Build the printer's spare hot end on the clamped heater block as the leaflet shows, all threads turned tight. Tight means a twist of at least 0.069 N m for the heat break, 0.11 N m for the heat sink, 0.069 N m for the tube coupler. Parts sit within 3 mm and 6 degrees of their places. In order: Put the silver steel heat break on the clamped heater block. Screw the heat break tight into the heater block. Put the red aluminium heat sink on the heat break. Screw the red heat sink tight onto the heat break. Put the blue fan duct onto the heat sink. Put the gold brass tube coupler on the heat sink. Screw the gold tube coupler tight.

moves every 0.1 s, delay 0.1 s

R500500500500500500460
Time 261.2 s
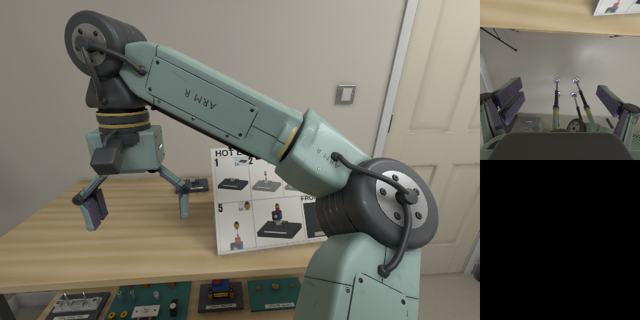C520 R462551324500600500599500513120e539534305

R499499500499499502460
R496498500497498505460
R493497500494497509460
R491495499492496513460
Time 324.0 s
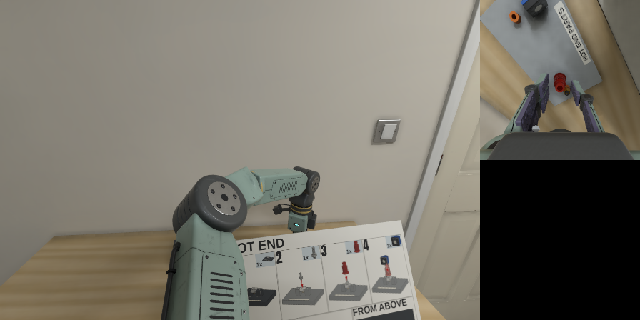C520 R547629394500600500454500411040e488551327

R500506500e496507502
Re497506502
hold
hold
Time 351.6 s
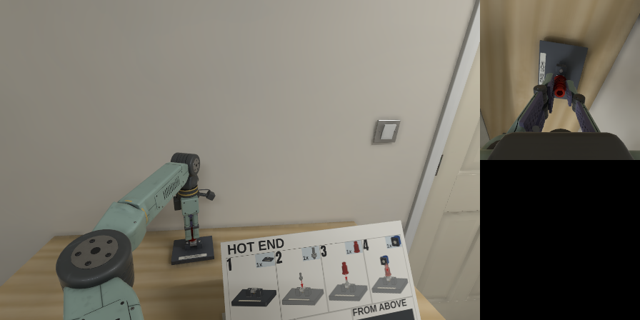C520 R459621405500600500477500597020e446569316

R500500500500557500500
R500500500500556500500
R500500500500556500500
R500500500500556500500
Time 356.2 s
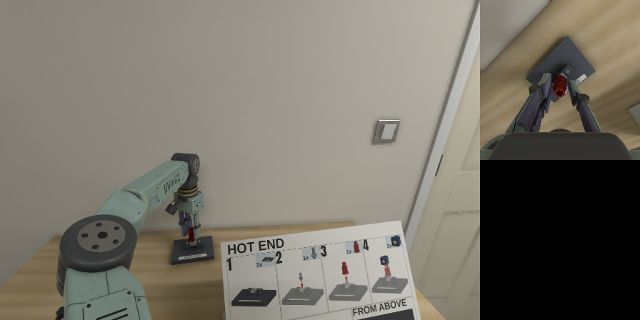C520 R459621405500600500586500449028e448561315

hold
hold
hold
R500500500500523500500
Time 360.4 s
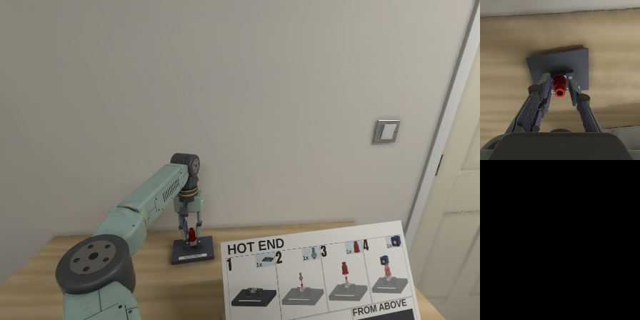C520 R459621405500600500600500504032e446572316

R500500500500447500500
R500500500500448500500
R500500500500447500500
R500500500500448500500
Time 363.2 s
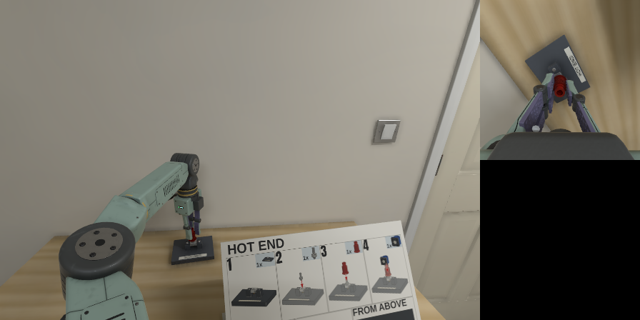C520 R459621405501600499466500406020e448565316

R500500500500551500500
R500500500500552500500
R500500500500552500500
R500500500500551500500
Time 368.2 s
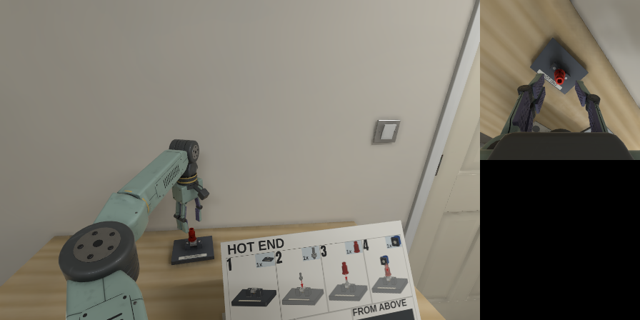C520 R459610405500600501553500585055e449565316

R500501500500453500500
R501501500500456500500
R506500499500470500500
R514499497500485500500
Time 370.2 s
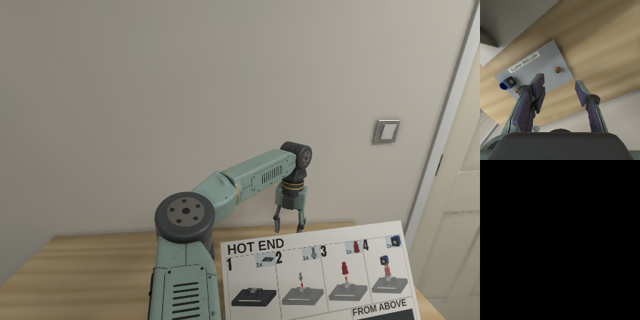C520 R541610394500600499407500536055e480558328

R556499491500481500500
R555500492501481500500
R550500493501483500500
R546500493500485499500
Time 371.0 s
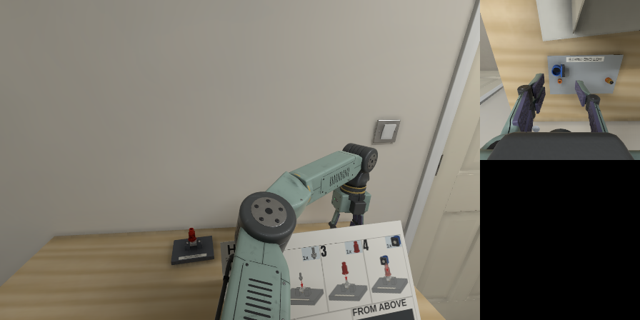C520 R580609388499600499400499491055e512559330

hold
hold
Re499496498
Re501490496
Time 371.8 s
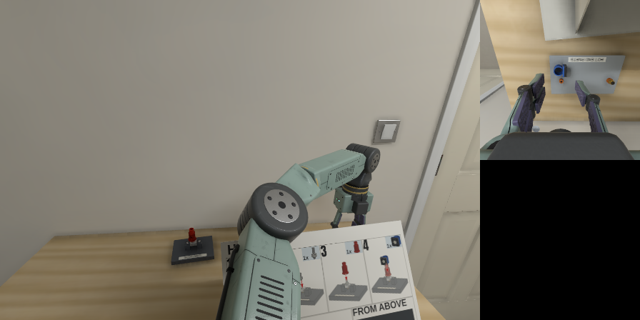C520 R580609388499600499400499490055e514554328

Re508484491
Re508485491
Re509487491
hold
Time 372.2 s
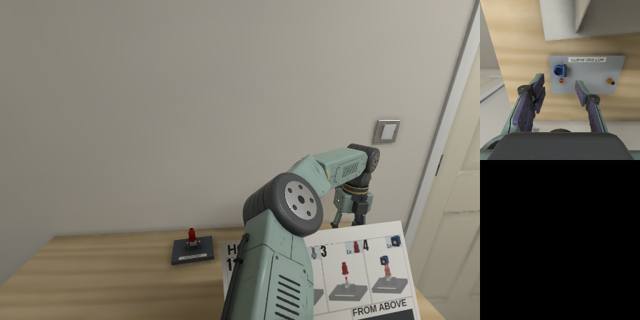C520 R580609388500600499400499490055e517547324

hold
hold
R499505500
R499511500
R500521500e493511507
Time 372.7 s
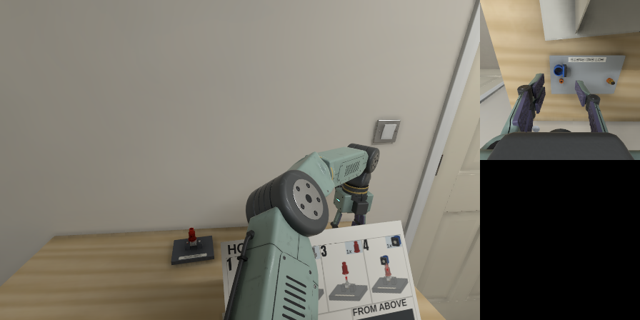C520 R580610388500600500400500490055e518545323

R500529501500501500500e490519512
R500538500e488525514
R500539501500501500500e489527513
R500532500e491523510
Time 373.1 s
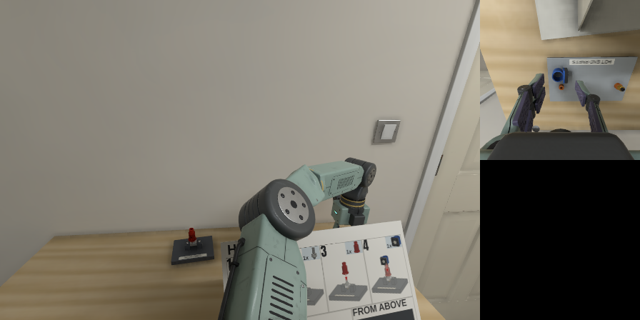C520 R580622388499600499400499491055e515552327

R500523500500501499500
R500516500
R500510500500499500460
R500505500500499500460
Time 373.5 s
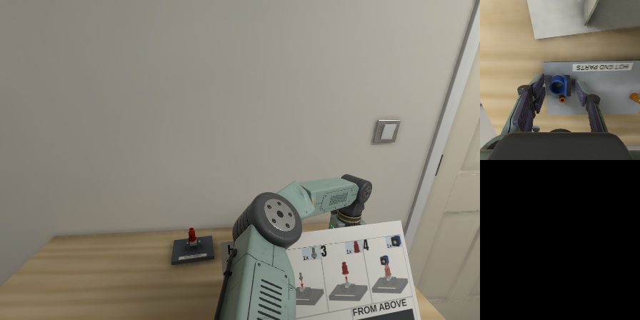C520 R580633388500600499400500493055e512560330

R500502500500501500460
R499500501500501500460
R500500500500500500460
R500500500
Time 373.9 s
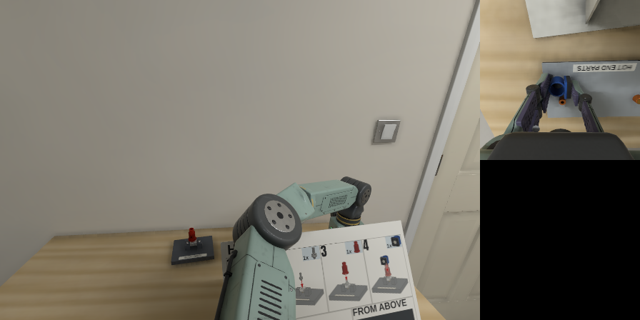C520 R580634388500600499400500493036e512560330

hold
R500499500
R500494500
R500485500
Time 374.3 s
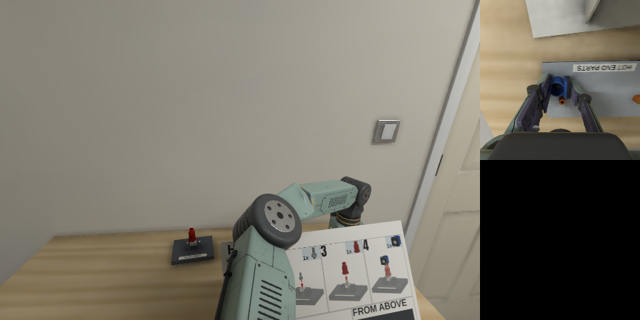C520 R580634388500600499400500492035e512560330

R499471500
R496461500500499500500e496489497
R483460502500494500500e485488498
R469467505500488500500e473492500
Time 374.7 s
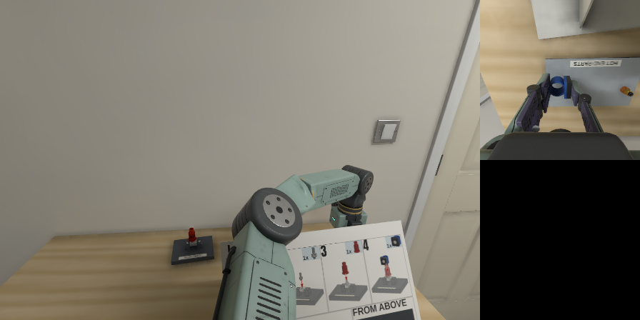C520 R580623388500600499400500492035e511556329

R458478506500484500500e463499503
R453489507499482500500e460501501
R451496507499481500500e460503500
R450496507499480501500e461501496
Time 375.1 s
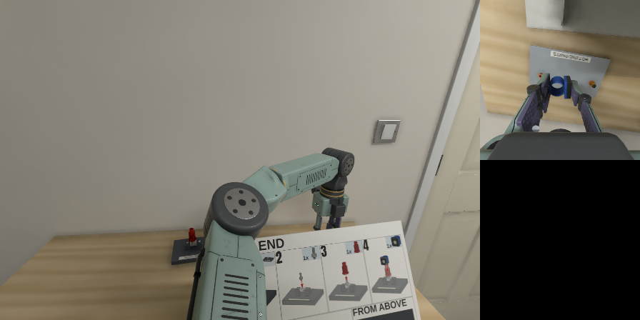C520 R563613390501600500404500471035e497554329

R450496506500481501500e463499495
R452495507500482500500e465503495
R452496507499481500500e467504493
R450496507499480500500e470499491
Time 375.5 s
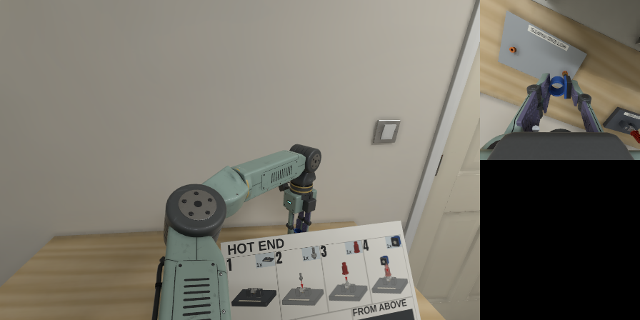C520 R542611393500600500416500445035e480555327

R450496506500481500500e471495489
R451495507500481501500e475496489
R451495507500481501500
R452496507500482500500
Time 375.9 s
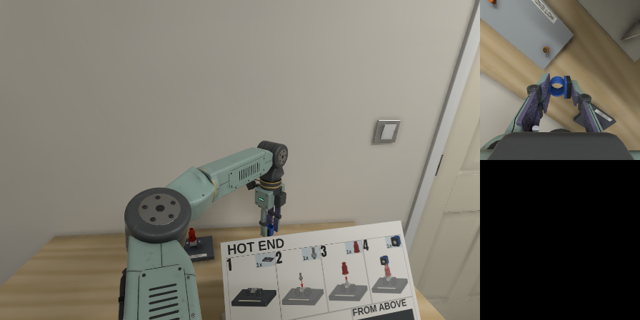C520 R520609396501600500436500423035e468554323

R450496507500481500500
R450496507499481500500
R451496507499481501500
R450496507500481501500
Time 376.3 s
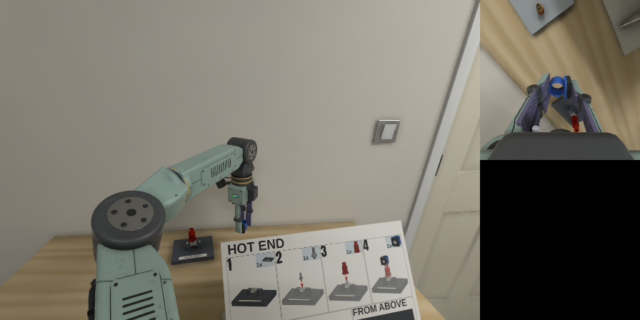C520 R500607399501600499460500408035e459553318

R452496507501482500500
R451496507500481500500
R452497507500481501500
R455499506500482501500
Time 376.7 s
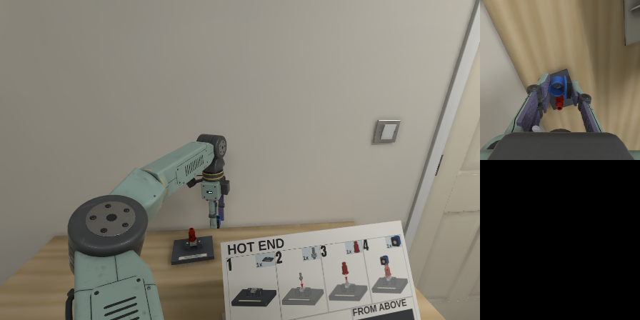C520 R478605402501600500488500401035e454553315

R461503505500483500500
R469507504500484500500
R483510503500489501500
R493509501501494501500
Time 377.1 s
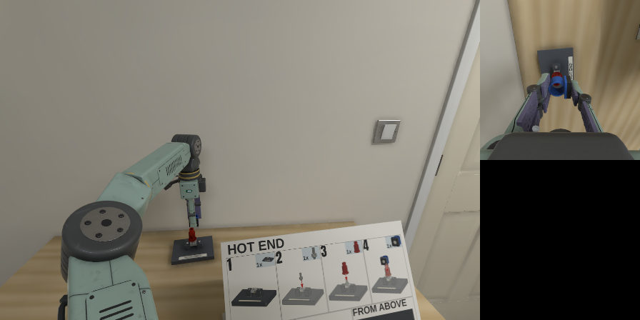C520 R461606404501600499513499401035e451555315

R499506500501497501500
R500502500500499500500
hold
hold
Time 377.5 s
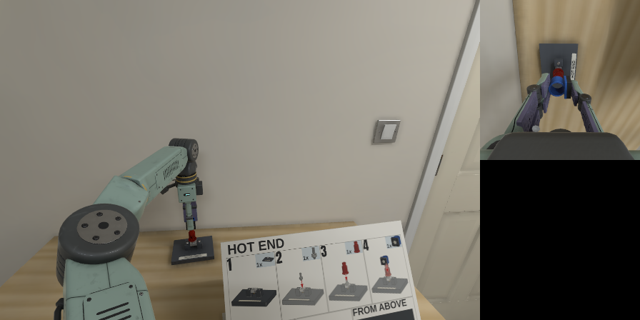C520 R459609404500600500520500402035e450556314

R500506499
R500513499
R499517500
R500516500
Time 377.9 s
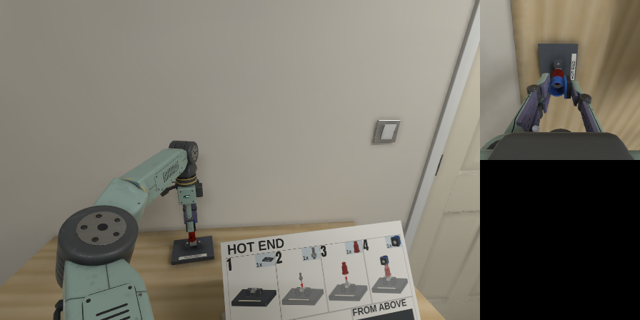C520 R459612404500600500519500402035e450557314

R500514500
R500512500
R500514500
R500514500
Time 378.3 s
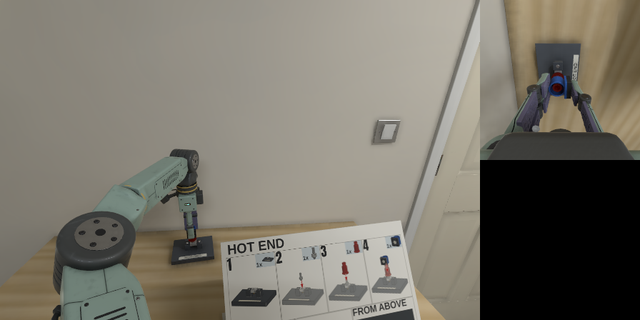C520 R459618404501600500519500402035e448560314

R500512500
R500508500
R500504500
hold
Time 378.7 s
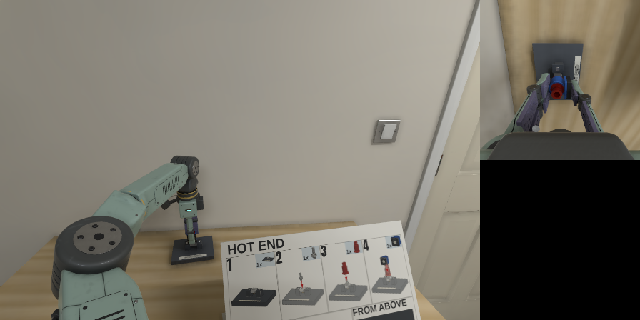C520 R459623404501600500519500402035e447561314

hold
R500502500500501500513
R500501500
R500500500
hold
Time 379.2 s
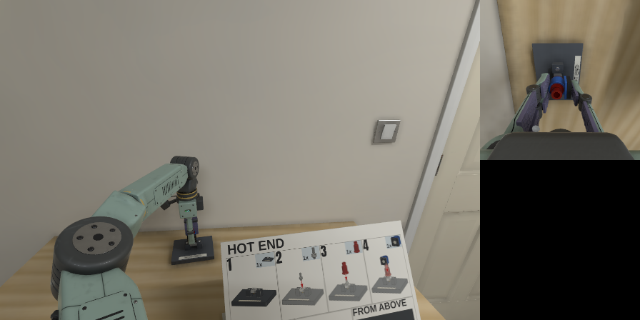C520 R459623404501600500519500402039e447562314

hold
hold
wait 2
R500495500
R500488500
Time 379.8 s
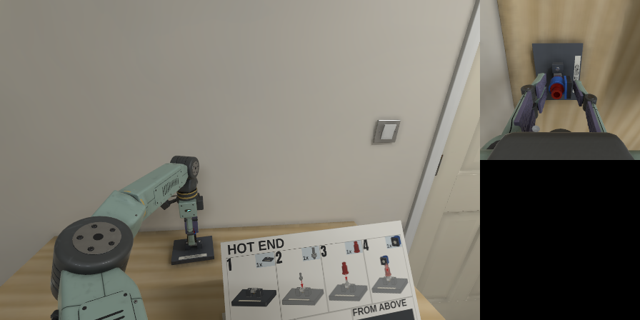C520 R459623404501600500519500402048e447561314

R500479500
R500474500
R500477500
R501485500
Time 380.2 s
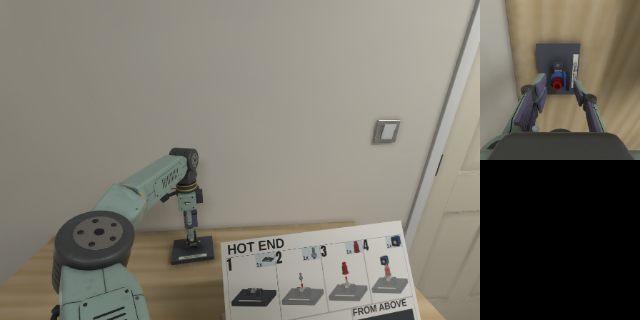C520 R459615404501600500519500402048e449558314

R506493499500502500500
R514499498500503500500
R526503496500505500500
R538504495500508500500
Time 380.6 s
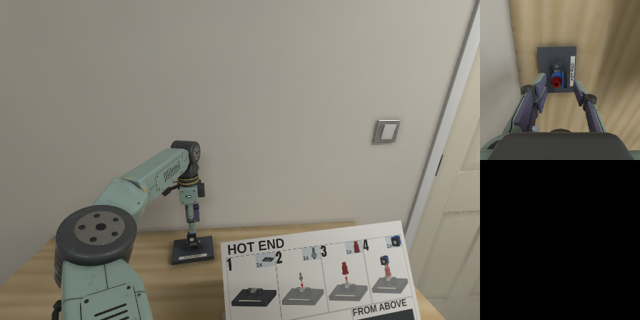C520 R462611403501600500516500401048e450556314

R547505494500510500500
R553505493500511500500
R554506493499511500500
R553505493499510500500
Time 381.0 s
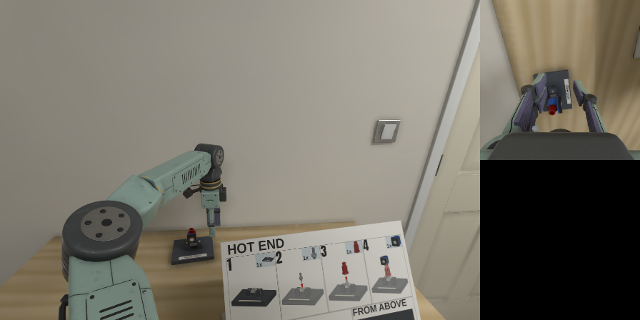C520 R481613401500600500502500400048e452555315

R554506492500511500500e513509512
R554505492500511499500e514511512
R552506493500511499500e518507512
R554505493500511500500
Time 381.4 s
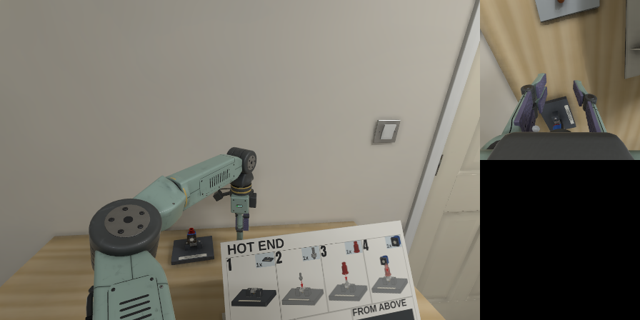C520 R504615398500600500487500401048e459557320

R555506493500511500500
R552507493500511500500
R548510493500511499500
R540513494500510499482
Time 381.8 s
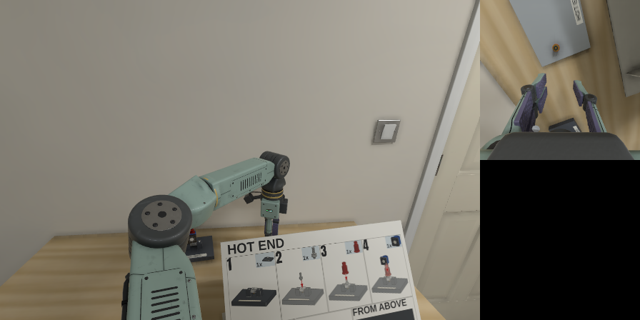C520 R527618395500600500470500405048e470558325

R526514496500507500500
R513512499500505500500
R504507500
hold
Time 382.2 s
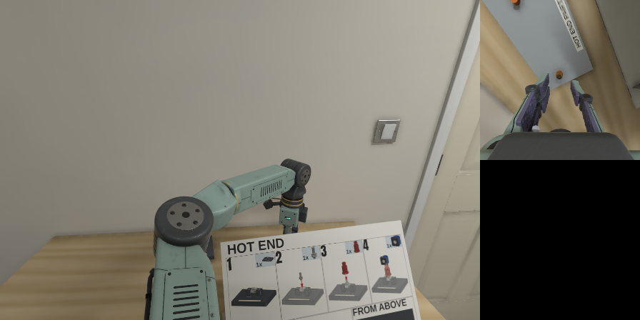C520 R539623393500600499459499409035e477561329

hold
hold
hold
R500506500
R500512500
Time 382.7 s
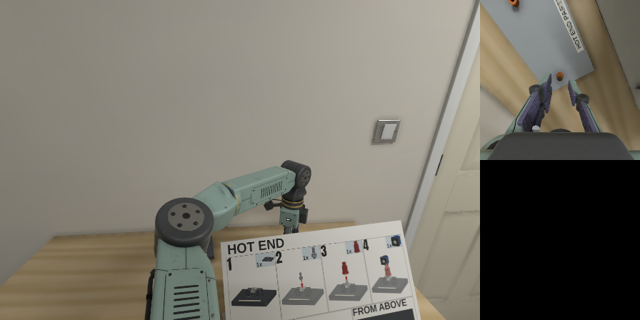C520 R540624393500600499459500409030e477562329

R500517500
R500517500
R500515500500499500500
R499511500500499500470
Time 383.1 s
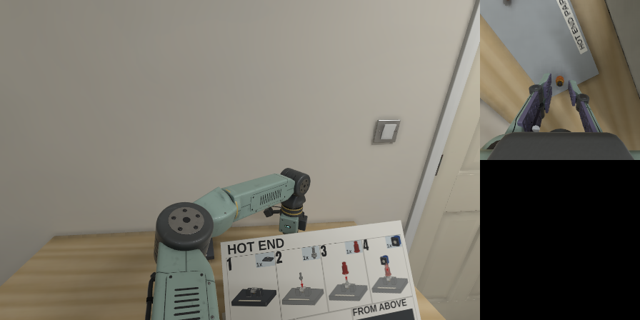C520 R540631393500600499459499409030e476564329

R500505500
hold
R500500500500501500500
R500500500
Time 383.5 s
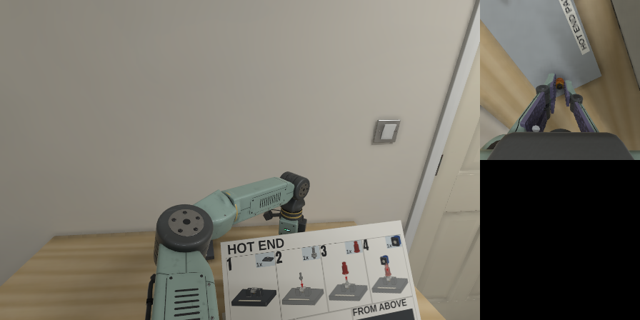C520 R540633393500600499460499408013e476566330

hold
hold
R500493500
R499485500
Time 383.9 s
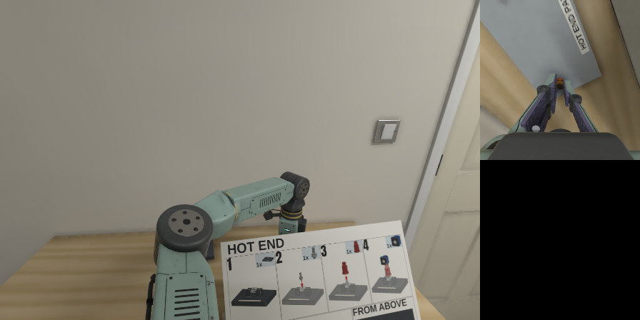C520 R540633393500600499459499409012e476566330

R495472501500498500500
R488464502500496500500
R472467504500490500500
R456477506500485500500
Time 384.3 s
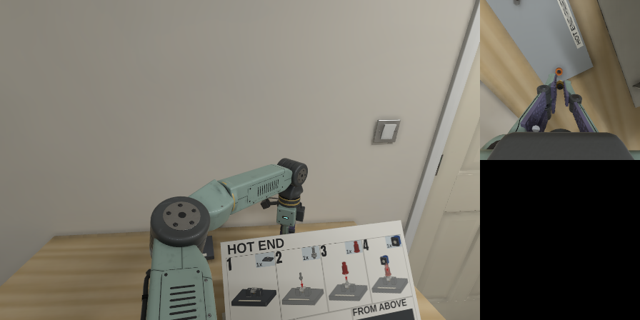C520 R536620394501600500463500407012e475561328

R447486508500482500500
R445489509500482500500
R446489508500482500500
R447489508499482500500
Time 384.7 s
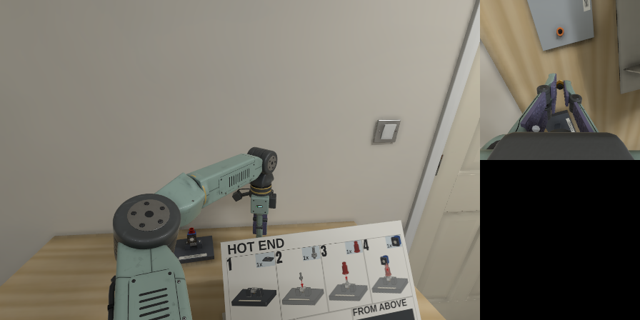C520 R514614397501600500488500401012e464556322

R445489508499481500500
R447490508500482501500
R447490508500482501500
R447490508500482500500
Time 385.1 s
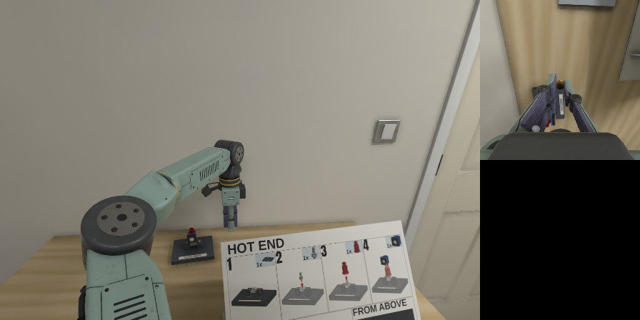C520 R490609400501600500516500401012e456554317

R445490509500481500500
R446491508500481501500
R454497507500483501500
R464503506501485501500
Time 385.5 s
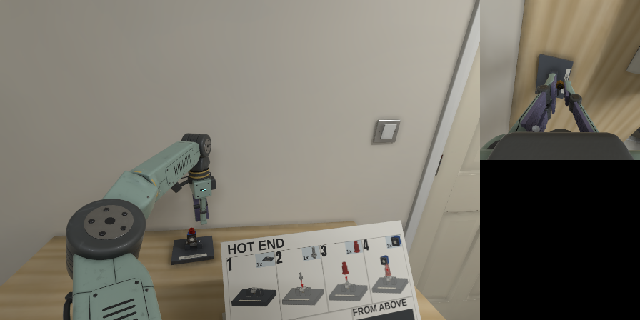C520 R467605404501600500543499410012e453554315

R478508504500489501500
R490510501500489501500
R498507500500475500500
R500502500501461500500
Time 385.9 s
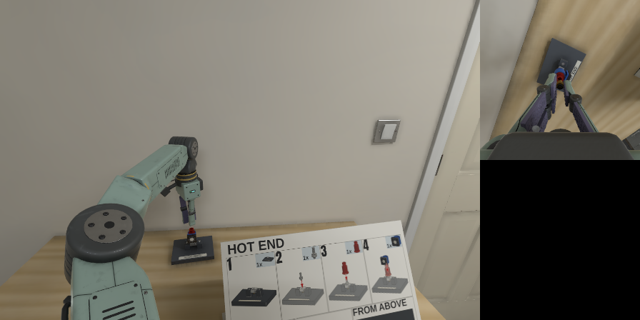C520 R459608405500600500560500420012e452557315

R500499500500471500500
hold
hold
hold
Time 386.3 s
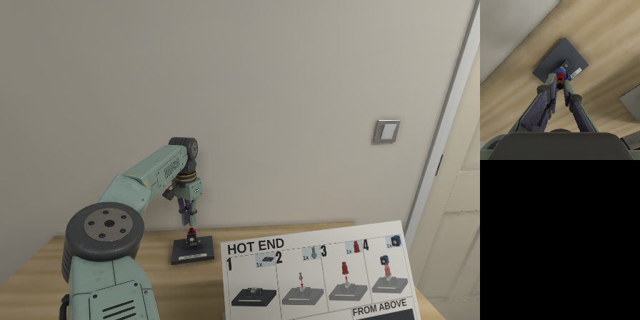C520 R459608405500600500583500444012e452556315

R501503500
R501507500
R500509500
R500508500
